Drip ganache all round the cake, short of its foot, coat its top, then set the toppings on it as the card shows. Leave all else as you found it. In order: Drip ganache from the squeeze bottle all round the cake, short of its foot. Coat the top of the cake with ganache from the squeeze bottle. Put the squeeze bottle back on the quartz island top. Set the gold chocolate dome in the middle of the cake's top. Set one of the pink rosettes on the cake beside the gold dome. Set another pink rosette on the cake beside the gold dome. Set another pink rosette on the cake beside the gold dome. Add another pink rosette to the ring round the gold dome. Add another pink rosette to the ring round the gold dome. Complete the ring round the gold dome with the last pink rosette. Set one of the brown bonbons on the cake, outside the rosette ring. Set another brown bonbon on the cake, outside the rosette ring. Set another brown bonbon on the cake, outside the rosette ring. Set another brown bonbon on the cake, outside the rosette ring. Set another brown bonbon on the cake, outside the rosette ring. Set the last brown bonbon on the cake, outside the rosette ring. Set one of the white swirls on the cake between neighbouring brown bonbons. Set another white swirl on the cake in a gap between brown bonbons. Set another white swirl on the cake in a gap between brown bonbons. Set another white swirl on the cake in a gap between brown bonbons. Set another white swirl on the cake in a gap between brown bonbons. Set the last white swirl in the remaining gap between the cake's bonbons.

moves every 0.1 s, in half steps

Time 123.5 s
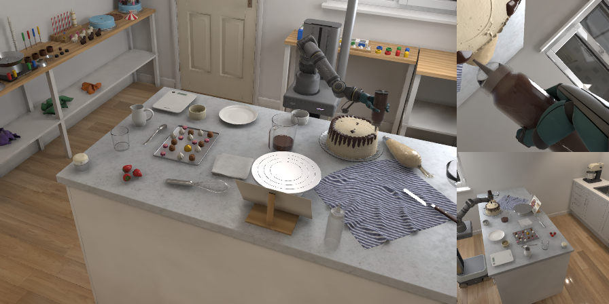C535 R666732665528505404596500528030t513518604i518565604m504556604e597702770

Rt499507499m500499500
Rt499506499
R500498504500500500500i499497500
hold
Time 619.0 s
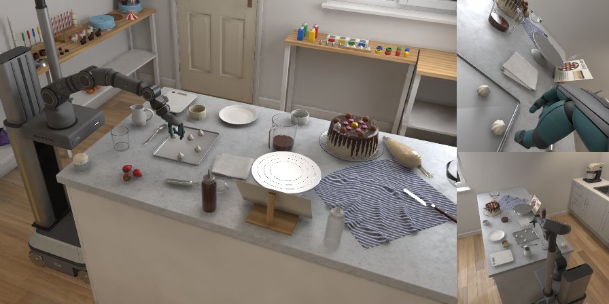C535 R446765655500600500586500449022t513515605i512563605m505536562e350716698

R516598491
R508578494500506500500
R503550497
hold
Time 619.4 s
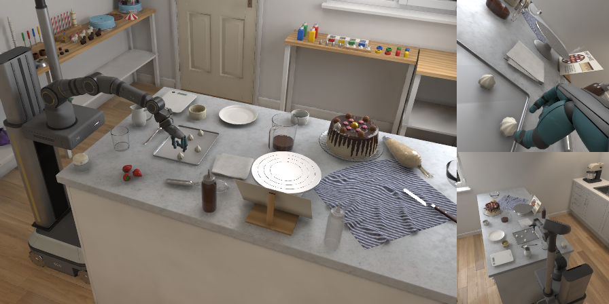C535 R448778654500600500584500445022t513515605i512563605m505536562e353722697

hold
hold
hold
R502524505
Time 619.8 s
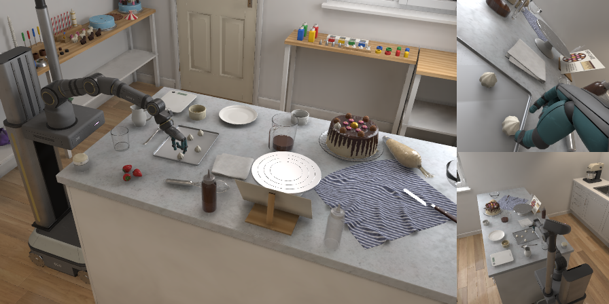C535 R448780654500600500584500445022t513515605i512563605m505536562e353722697

R504546509
R504556509
R501546506
R499528503
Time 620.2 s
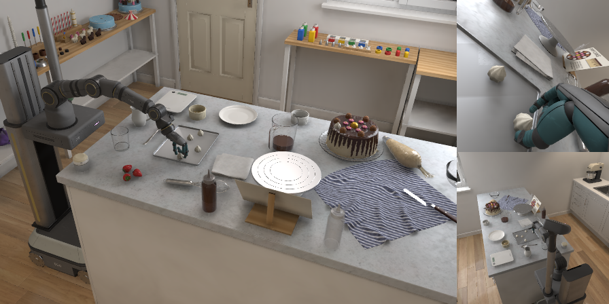C535 R448787656500600500584500445022t513515605i512563605m505536562e354725698

hold
hold
hold
hold
Rt500503500i500498500
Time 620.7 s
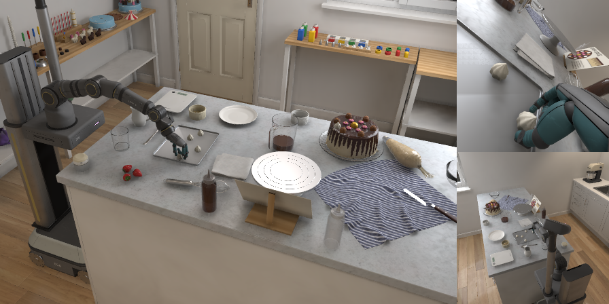C535 R448789656500600500584500445022t513515605i512563605m505536562e354725698

Rt500506500i500495500
hold
Rt500505500i500495500
Rt500505500i500495500
Rt500501500i500499500
